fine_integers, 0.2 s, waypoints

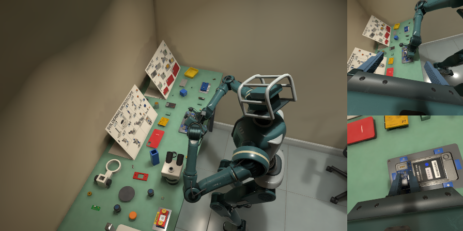R 463 -160 34, 55 1 -83, 1 -100 0, 20. L 366 62 372, 17 -84 -52, -85 15 -51, 110. Base. Camera 161 987 1451, 23 -63 -74, -95 -31 -3
46255,-15986,3431,-30045,-66,-9043,1990,36578,6156,37241,13192,-20937,12939,11000,0,0,0

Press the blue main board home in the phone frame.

46076,-16021,3143,-30070,-59,-8949,1994,36599,6149,37224,13194,-20935,12935,11000,-1,2,1
